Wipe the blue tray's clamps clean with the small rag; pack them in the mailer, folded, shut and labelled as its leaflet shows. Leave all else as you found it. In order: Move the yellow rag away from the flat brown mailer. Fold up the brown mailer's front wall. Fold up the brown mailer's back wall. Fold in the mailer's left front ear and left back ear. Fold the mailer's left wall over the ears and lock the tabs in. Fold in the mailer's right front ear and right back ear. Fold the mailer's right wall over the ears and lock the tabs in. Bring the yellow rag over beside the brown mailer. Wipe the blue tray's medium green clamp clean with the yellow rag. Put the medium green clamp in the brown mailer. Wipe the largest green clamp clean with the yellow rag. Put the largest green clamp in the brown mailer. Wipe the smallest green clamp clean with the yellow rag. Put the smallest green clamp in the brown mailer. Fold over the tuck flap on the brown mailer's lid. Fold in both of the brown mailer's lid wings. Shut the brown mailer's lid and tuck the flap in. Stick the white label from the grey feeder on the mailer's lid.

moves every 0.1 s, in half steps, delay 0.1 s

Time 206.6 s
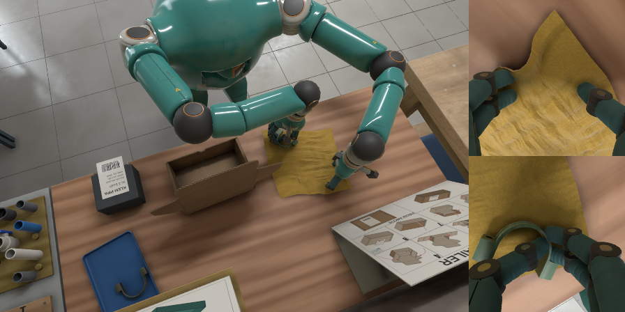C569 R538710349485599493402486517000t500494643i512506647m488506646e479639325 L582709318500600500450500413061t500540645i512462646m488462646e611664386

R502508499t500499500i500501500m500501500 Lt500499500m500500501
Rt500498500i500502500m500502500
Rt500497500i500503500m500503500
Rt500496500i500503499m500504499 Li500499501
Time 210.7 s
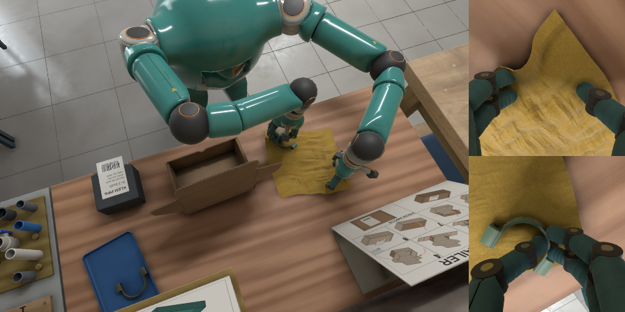C569 R538708349489599492402491517000t500492647i512507647m488507648e477638324 L582709318500600500450500413060t500539646i512462647m488462646e611664386

Rt500523486i500484491m500483491 Lt500501500
Rt500521488 Lt500501500
Rt500521488 Lt500500501
R520496486 Lt500500501
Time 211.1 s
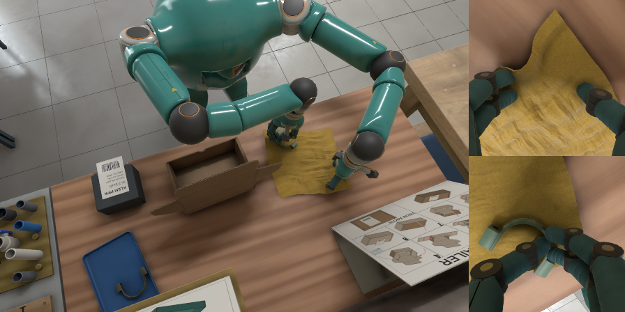C569 R538708349489599492402491517000t500494645i512506646m488506646e477638324 L582709319500600500450500413060t500539645i512462647m488462646e611664386

R553486463 Lt500500501
R577488449 Lt500501500
R584502444
R565516455
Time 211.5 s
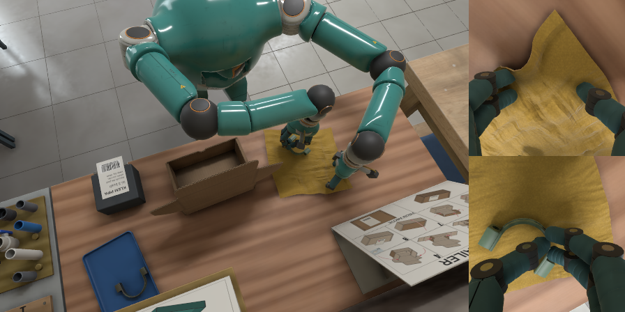C569 R550706341489599492402490517000t500495645i512506646m488506646e483639328 L582708318500600500450500413060t500539646i512462647m488462647e612664386

R532524478
R489522505
R449512532
R424510550
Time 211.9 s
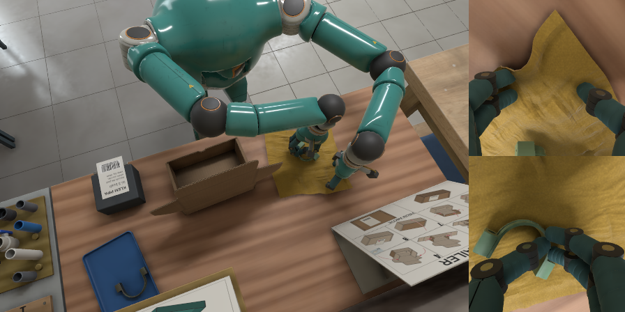C569 R553709339489599491402491517000t500495644i512507646m488506646e488643331 L582709319500600500450500413060t500539646i512462647m488462647e611664386

R416510556
R451500533
R514484489
R565484455 Lt500501500
